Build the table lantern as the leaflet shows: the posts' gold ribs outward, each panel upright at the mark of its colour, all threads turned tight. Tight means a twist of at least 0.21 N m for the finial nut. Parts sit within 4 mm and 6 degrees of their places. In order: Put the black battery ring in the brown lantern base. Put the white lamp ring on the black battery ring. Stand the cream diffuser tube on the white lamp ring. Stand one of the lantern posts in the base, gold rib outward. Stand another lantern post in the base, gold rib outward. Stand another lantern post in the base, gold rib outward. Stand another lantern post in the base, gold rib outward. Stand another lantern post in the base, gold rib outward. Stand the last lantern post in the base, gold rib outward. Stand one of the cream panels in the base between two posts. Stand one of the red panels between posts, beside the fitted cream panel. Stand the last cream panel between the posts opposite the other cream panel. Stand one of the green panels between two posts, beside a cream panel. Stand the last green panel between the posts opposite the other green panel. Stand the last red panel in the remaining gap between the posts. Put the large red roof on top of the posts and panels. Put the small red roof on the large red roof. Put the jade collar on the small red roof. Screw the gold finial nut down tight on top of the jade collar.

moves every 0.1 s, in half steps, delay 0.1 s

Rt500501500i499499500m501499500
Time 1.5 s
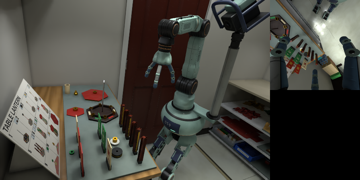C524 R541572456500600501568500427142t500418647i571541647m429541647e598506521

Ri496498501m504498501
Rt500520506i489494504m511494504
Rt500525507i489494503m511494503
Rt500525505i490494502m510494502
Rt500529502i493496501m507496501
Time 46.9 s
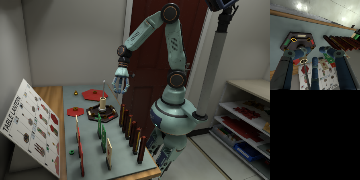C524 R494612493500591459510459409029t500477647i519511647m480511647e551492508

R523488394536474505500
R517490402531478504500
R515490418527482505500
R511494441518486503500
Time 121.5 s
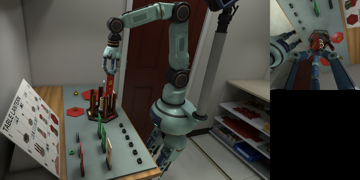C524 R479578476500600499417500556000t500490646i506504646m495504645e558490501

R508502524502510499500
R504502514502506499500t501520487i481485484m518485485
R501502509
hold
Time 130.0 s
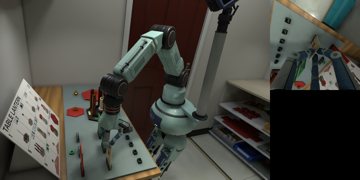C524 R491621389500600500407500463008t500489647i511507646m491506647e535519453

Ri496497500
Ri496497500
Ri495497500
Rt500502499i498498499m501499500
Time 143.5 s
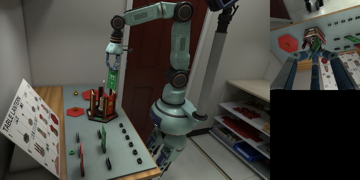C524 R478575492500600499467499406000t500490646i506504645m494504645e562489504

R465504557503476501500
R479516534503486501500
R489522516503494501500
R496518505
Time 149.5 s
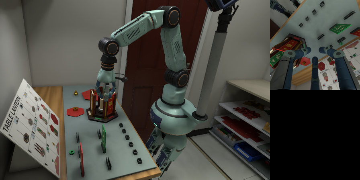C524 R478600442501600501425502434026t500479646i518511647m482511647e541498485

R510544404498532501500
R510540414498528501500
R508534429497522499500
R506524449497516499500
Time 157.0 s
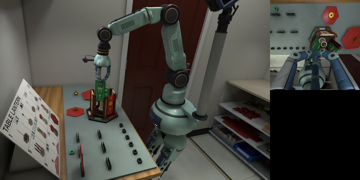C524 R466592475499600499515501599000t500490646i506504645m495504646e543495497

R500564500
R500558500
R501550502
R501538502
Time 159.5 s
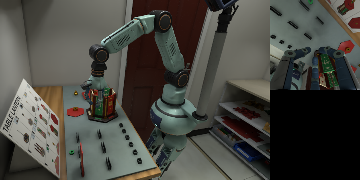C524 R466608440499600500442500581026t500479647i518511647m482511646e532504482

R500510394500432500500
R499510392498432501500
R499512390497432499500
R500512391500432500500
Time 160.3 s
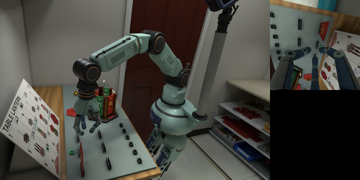C524 R466612392500600500400500490027t500479647i518511647m481511646e524527455

R499506442498464501500
R501504460498474501500
R498502475500484500500
R499502484500490500500
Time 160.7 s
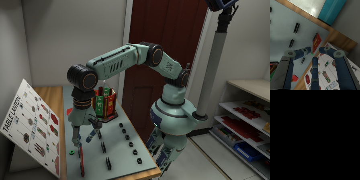C524 R466614380500600500406500465027t500479647i518511647m481511646e522539446

R499502491
R501500497
hold
hold
R498514501
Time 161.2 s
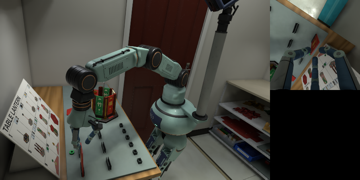C524 R466614379500600500407500462027t500479647i518511647m481511646e522542445

R498526501
R497530499
R497526499
R498518501
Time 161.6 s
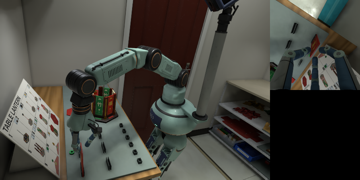C524 R465618379500600500407500462027t500479647i518511647m481511646e521543444

R498510501
R500506500
R500502500
hold
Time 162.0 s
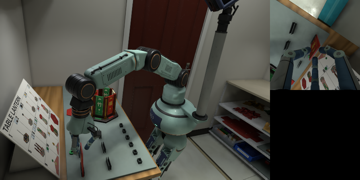C524 R465621379500600500407500462027t500479647i518511647m481511646e521544444

hold
Rt500505500i496497500m504498500
hold
Rt500505500i496497500m504498500
Rt500505500i495497500m504497500
Rt500505500m504497500
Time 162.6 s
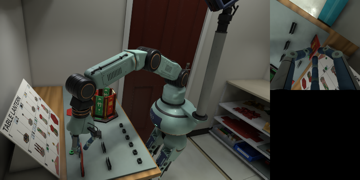C524 R465621379500600500407500462018t500483647i515508647m485509646e521544444

Rt500505500i495498500m504497500
Rt500505500i495497500m504498500
Rt500501500i495497500m504498500
Ri500499499m505497499
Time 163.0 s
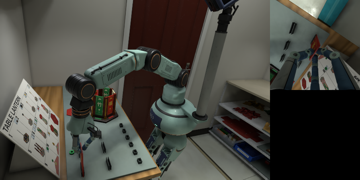C524 R465621379500600500407500462008t500489647i510506647m489507647e521544444

Rm505497500
Ri501500499m505497500
Rt500502499i499499500m503497499
Rt500509496i490494495m509494494
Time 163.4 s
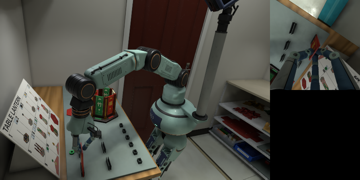C524 R465621379500600500407500462006t500488647i510506647m493505648e521544444

Rt500516491i482489488m517489486
R500496500t500521488i477486483m522486481
R500478500m521486482
R499458503m520487483
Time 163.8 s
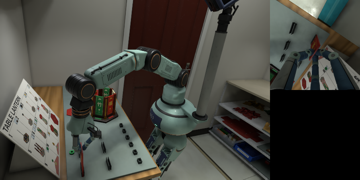C524 R465621379500600500407500462000t500490646i506504645m495504646e521544444

R499436517500504500500
R497422537500510500500
R495426564500516500500
R493438587500520500500
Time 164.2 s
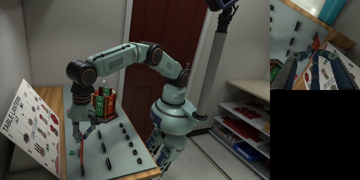C524 R465608383500600500406500466000t500490646i506504645m495504646e522536448

R493444594502524499500m520487483
R492444597502524499500
R492444597502524499500
R492444597502524499500
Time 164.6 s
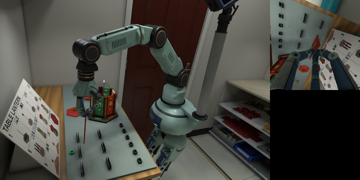C524 R463595403500600499402499482000t500490646i506504645m496504645e526519462

R492446597502524499500
R491446598500524500500
R492452600500526500500
R491460602502526499500
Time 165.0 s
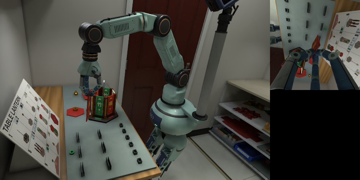C524 R461583424499600499400499501000t500490646i506504645m496504645e531507476

R491470607502526499500
R491480607502526499500
R490488608502528499500
R489496611502528499500
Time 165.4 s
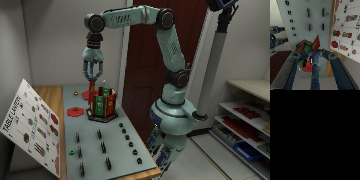C524 R460576448500600499402500521000t500490646i506504645m496504645e536500487

R492502611502526499500
R492506611502528499500
R490508612503528501500
R490510608503526501500
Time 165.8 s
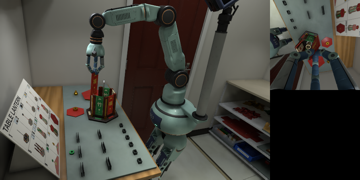C524 R458576472500600499409501541000t500490646i506504645m496504645e540497496

R492508597500524500500
R494506581500520500500
R494504563503516501500
R496504543503510501500
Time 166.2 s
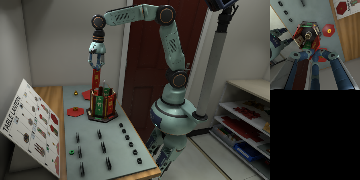C524 R456578494500600499418501557000t500490646i506504645m496504645e540496502

R497504525502506499500
R498502515500504500500
R500500507
hold
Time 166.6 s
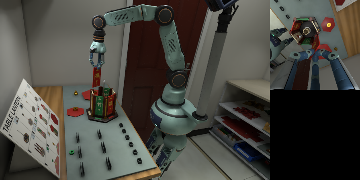C524 R455579501500600499421500562000t500490646i506504645m496504645e540496504

R500500500502500499500
R500500500
hold
hold
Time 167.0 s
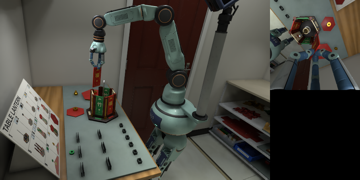C524 R455579501500600500421500562000t500490646i506504645m496504645e540496504

R499504498499500498500
R496508498498502497500
R494510499497502495500
R496512500
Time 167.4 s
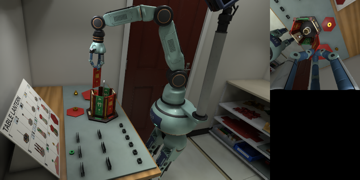C524 R455580500502600499422502563000t500490646i506504645m496504645e538497504

R498512501
R500510500
R500510500
R500512500
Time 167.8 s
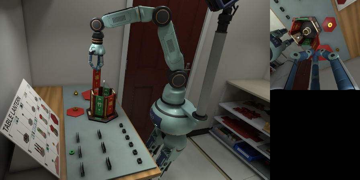C524 R454582501503600498422503563000t500490646i506504645m496504645e537497504

R500508500
hold
hold
R500518500
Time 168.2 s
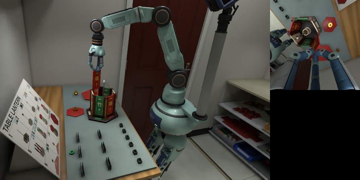C524 R454584501503600498422503563000t500490646i506504645m496504645e536498504

R500540500
R500554500
R500562500
R500568500
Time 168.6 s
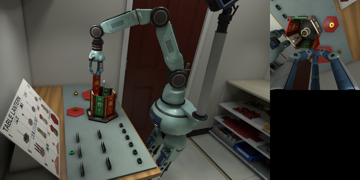C524 R454593501503600498422504563000t500490646i506504645m496504645e534499504

R500564500
R503558501
R501548502
R500540500
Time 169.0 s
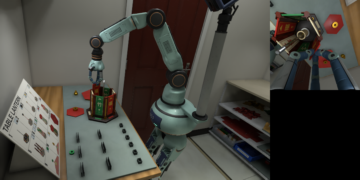C524 R455607501503600498422504562000t500490646i506504645m496504645e529502504

R500530500
R500520500
R500514500
hold
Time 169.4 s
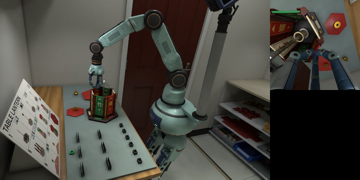C524 R455613501503600498422504563000t500490646i506504645m496504645e526503504

R500502500
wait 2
Rt500515492i484490489m516490488
R500500500500498500500t500505498i494496497m506496497
Rt500499500i501500500m499500500
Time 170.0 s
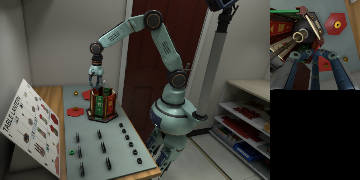C524 R455613501503600498422504562000t500490647i506504645m495504645e526504504

R500496500t500497500i503501500m497501500
R500482500t500496499i504502499m496502499
R499466503500504500500t500484499i514508500m485508500
R494456525500514500500t500482499i517509501m482510501
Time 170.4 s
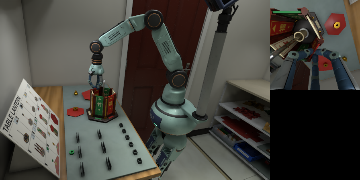C524 R454611501503600498422503562008t500485647i509506645m492506645e527503504

R490458551500528500500t500487500m485508501
R485488573500538500500t500496500i508504501
R481524583503544501500
R479546584503546501500m498500500
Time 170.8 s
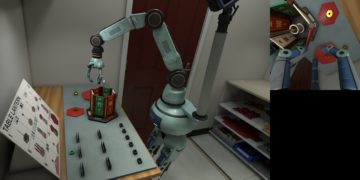C524 R452606513502600498438503578043t500470646i525514646m475515646e528502507

R482556580503544501500
R484562576503542501500
R483566574501540502500
R484568572501538502500
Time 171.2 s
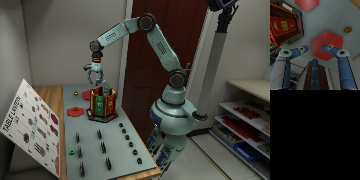C524 R448618530502600498467502594044t500470646i525515647m474515646e520508515

R484564569504536502500
R485554559504532502500
R489542547501526502500
R494530532501518502500
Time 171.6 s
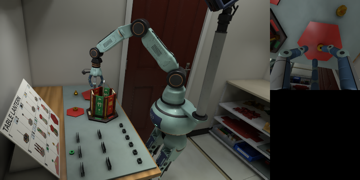C524 R444631544501600499493501600044t500470646i526515647m474515646e512517523

R497520521501512502500
R497514514501508502500
R496510509500506500500
hold
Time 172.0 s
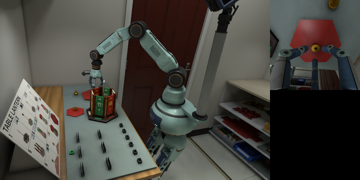C524 R443636549500600499502501600044t500470646i526515647m474515646e509520526

hold
hold
R500514500
R501528502503500501500
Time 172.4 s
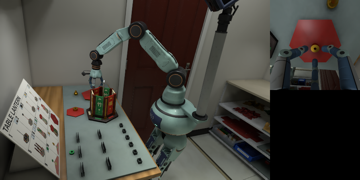C524 R443636549500600499503501600044t500470646i526515647m474515646e509521526

R500530500
R500524500
R500518500
R500514500
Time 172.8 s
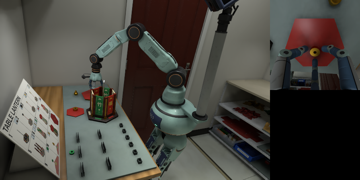C524 R443642549500600500503500600044t500470646i526515647m474515646e507524527

hold
hold
hold
Rt500504500i496498500m504498500
hold
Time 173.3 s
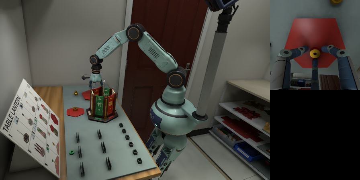C524 R443643549500600500503500600044t500470646i526515647m474515646e506525527

Rt500504500i496497500m504498500
Rt500504500i496497500m504498500
Rt500504500i496497500m504498500
Rt500504500i496498500m504498500
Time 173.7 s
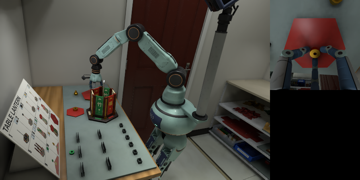C524 R443643549500600500503500600033t500475646i521512647m478512646e506525527

Rt500504500i495498500m504498500
Rt500504500i499500500m504498500
Rt500501500i498499499m501499500
Rt500508496i488493494m511494494
Rt500514493i480488489m519489489
Rt500515493i480489489
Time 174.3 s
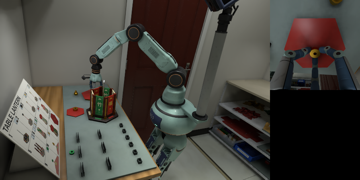C524 R443643549500600500503500600025t500479647i518510647m482510647e506525527

R500490500
R500472500
R500446500
R502420499
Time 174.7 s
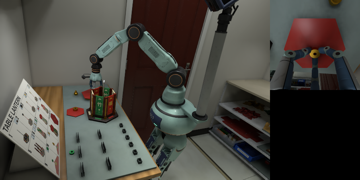C524 R443641549500600500503500600023t500480646i517510646m483510646e507523527

R505404492500498500500t500516492i479488487m520488488
R505398482499492498500t500518491i477487485m523487486
R511400472499488498500t500520489i474485483m525486483
R514402463500484500500t500520490
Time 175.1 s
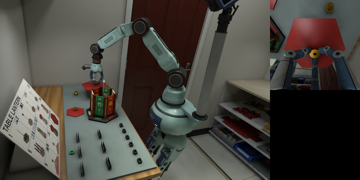C524 R444621547500600500500500600023t500480646i517509646m483510646e515514524

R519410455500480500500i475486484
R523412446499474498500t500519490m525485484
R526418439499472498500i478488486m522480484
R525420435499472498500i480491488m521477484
